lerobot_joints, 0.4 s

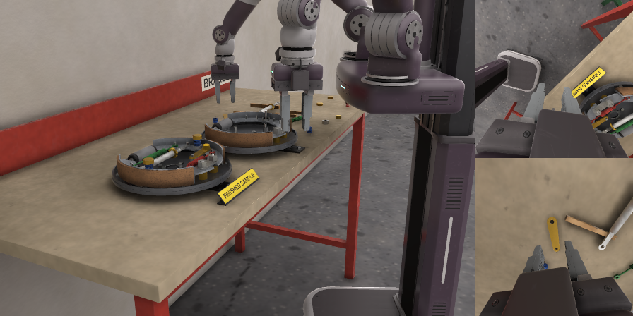R joints 18 40 26 75 1 39 63, 500 -326 917, 1 1 -100, -99 -15 -1, 40. L joints 41 14 12 125 1 29 56, 292 383 1014, 1 0 -100, 99 13 1, 32. Torso joints 752. Base. Camera 345 1343 1269, 7 -94 -32, -100 -6 -2
{"right_j1.pos": 17.6, "right_j2.pos": 40.0, "right_j3.pos": 26.1, "right_j4.pos": 74.9, "right_j5.pos": 1.0, "right_j6.pos": 38.8, "right_j7.pos": 62.7, "right_grip.pos": 42, "left_j1.pos": 40.5, "left_j2.pos": 13.7, "left_j3.pos": 12.2, "left_j4.pos": 125.1, "left_j5.pos": 1.2, "left_j6.pos": 28.5, "left_j7.pos": 55.8, "left_grip.pos": 34, "t1.pos": 752.3, "forward.pos": 0.0, "left.pos": 0.0, "turn_left.pos": 0.0}

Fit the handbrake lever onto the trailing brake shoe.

{"right_j1.pos": 18.1, "right_j2.pos": 41.1, "right_j3.pos": 25.9, "right_j4.pos": 73.7, "right_j5.pos": 0.6, "right_j6.pos": 38.4, "right_j7.pos": 66.0, "right_grip.pos": 42, "left_j1.pos": 40.5, "left_j2.pos": 13.7, "left_j3.pos": 12.2, "left_j4.pos": 125.1, "left_j5.pos": 1.0, "left_j6.pos": 28.6, "left_j7.pos": 56.0, "left_grip.pos": 34, "t1.pos": 752.3, "forward.pos": 0.0, "left.pos": 0.0, "turn_left.pos": 0.0}
